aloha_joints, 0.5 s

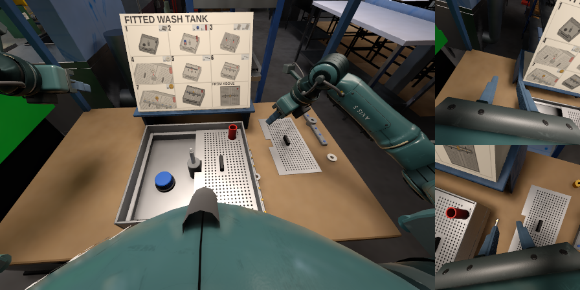R joints 49 48 -39 107 -116 90 9, 513 -229 176, 35 21 -91, 54 -84 0, 38. L joints 39 61 -16 123 -131 84 37, 514 337 309, 78 2 -63, 1 -100 -1, 40. Torso joints 411. Base. Head -4 50. Camera 106 -5 535, 64 -5 -77, -7 -100 0
[0.672, 1.070, -0.283, 2.153, -2.281, 1.469, 0.643, 0.36, 0.849, 0.831, -0.679, 1.873, -2.031, 1.567, 0.165, 0.34, 0.411, 0.000, 0.000, 0.000, -0.071, 0.871]

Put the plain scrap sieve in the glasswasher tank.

[0.672, 1.069, -0.283, 2.154, -2.281, 1.469, 0.644, 0.36, 0.716, 0.907, -0.649, 1.772, -2.159, 1.489, 0.354, 0.34, 0.412, 0.000, 0.000, 0.000, -0.072, 0.869]
